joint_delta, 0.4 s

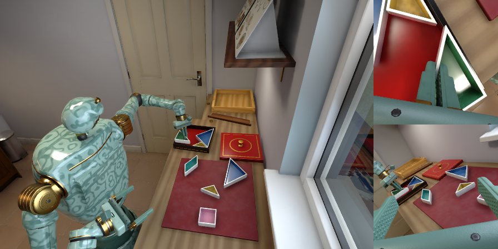R joints 22 31 0 144 -116 71 -23, 398 -102 258, 40 91 -7, 89 -41 -20, 110. L joints 103 114 -100 112 -103 84 -69, 314 525 69, 24 -24 -94, -64 -77 3, 4. Torso joints 287. Base. Camera 778 -472 903, -34 76 -56, 93 36 -7

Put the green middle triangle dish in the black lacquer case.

R495500500499501498495500 L521492427490499444512496 T502 B500500500
